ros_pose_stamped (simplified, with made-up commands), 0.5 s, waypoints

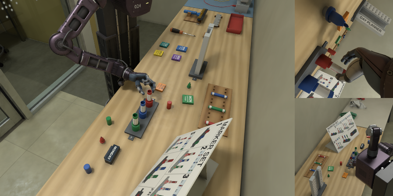R 389 -199 86, 93 -30 -21, 31 95 2, 36, tips 12 15 104, 20 64 105, 5 64 105, -9 34 55, -18 33 50. Base. Camera 839 -622 695, -50 47 -73, 67 74 2
pose: {position: {x: 0.3889, y: -0.1988, z: 0.0856}, orientation: {x: 0.126, y: 0.766, z: -0.092, w: 0.623}}
gripper: {position: 0.0364}
thumb: {thumb_x: 0.0124, thumb_y: 0.0150, thumb_z: 0.1043}
index: {index_x: 0.0198, index_y: 0.0639, index_z: 0.1055}
middle: {middle_x: 0.0051, middle_y: 0.0642, middle_z: 0.1053}
ring: {ring_x: -0.0085, ring_y: 0.0338, ring_z: 0.0553}
little: {little_x: -0.0180, little_y: 0.0328, little_z: 0.0496}
base: {forward: 0.0000, left: 0.0000, turn_left: 0.000}

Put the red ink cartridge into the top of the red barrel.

pose: {position: {x: 0.4193, y: -0.1529, z: 0.1493}, orientation: {x: 0.119, y: 0.815, z: 0.008, w: 0.566}}
gripper: {position: 0.0319}
thumb: {thumb_x: 0.0125, thumb_y: 0.0165, thumb_z: 0.1044}
index: {index_x: 0.0198, index_y: 0.0613, index_z: 0.1055}
middle: {middle_x: 0.0051, middle_y: 0.0617, middle_z: 0.1053}
little: {little_x: -0.0178, little_y: 0.0329, little_z: 0.0498}
base: {forward: 0.0001, left: 0.0000, turn_left: 0.000}
